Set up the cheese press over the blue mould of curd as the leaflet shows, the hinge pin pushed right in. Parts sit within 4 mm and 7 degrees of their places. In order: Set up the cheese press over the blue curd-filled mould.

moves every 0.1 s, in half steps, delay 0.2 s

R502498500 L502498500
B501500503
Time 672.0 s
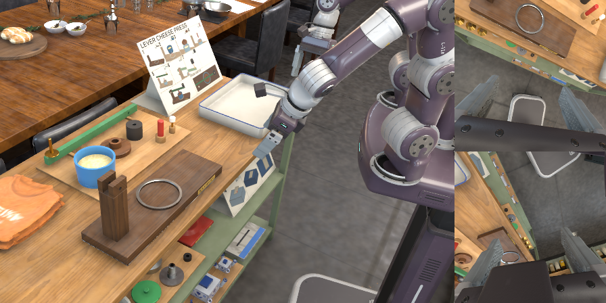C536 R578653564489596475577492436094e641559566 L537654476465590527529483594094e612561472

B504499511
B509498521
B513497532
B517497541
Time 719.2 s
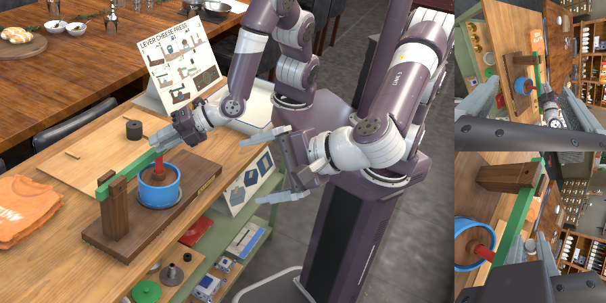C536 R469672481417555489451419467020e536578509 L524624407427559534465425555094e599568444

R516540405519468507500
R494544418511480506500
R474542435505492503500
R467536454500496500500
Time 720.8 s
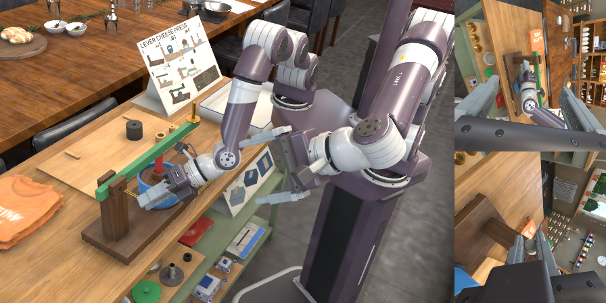C536 R466688450418553478466425443020e532597493 L524624407427559534465424555094e599568444

R493498505
R487496508500498502500
R489496508
R489498508
R489498508
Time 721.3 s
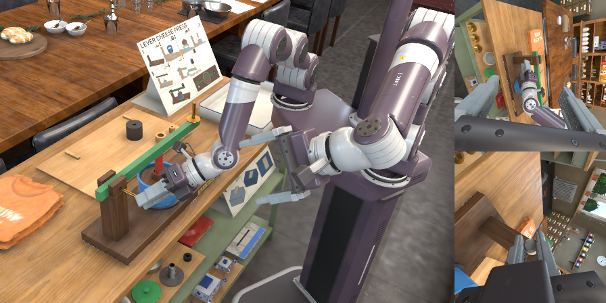C536 R464687451418553477467425443020e531597494 L524624407427559534465424555094e599568444

R491498509
hold
hold
R500498502
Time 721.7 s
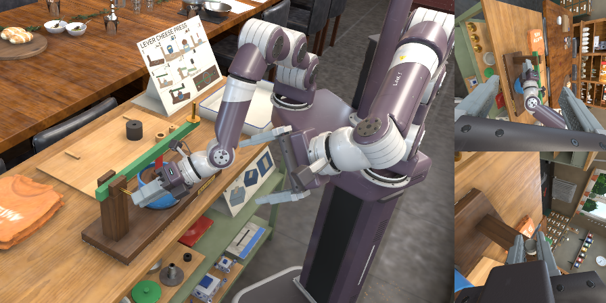C536 R462687452418552477467425443020e529597494 L524624407427559534465424555094e599568444

hold
R499498504
R493498507
R486498512
R480498515
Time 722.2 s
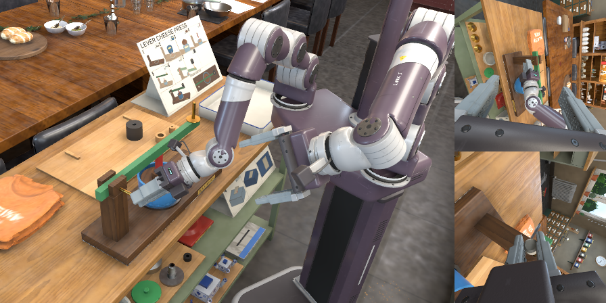C536 R461687452418552477468425443020e529597495 L524624407427559534465424555094e599568444

R476498516
R476498516
R476496516
R480496515
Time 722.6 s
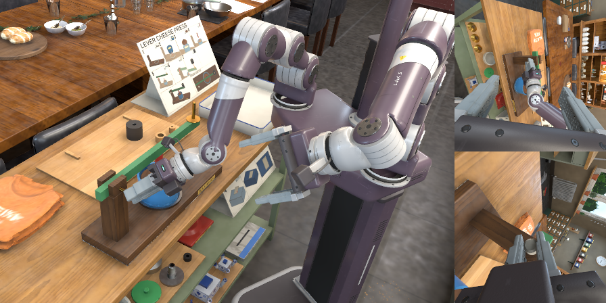C536 R456688455418553477467425443020e525597497 L524624407427559534465424555094e599568444

R484498513
R491498507
hold
hold
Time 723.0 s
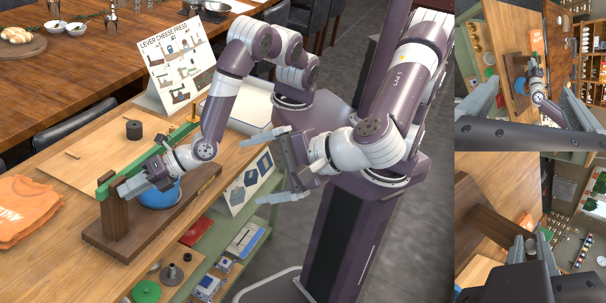C536 R453687457418553477467425443020e523597498 L524624407427559534465424555094e599568444

hold
R499498504500500500521
hold
hold
hold
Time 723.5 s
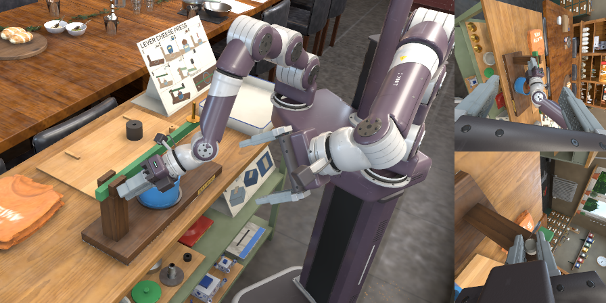C536 R452687457418553477467425443039e523597498 L524624407427559534465424555094e599568444

R501496504
R509482505
R523466507
R540444512
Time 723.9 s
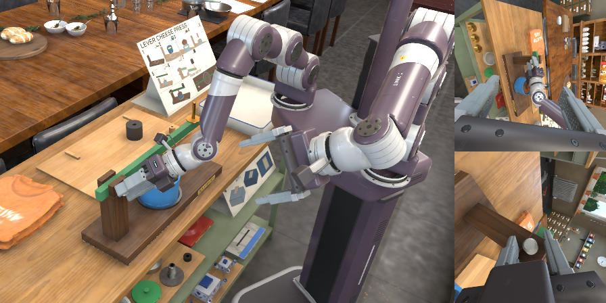C536 R453687457418553477467425443041e524596499 L524624407427559534465424555094e599568444

R548430525498504498508
R533436560486520490500
R510452592475538480514
R488472609468548478500
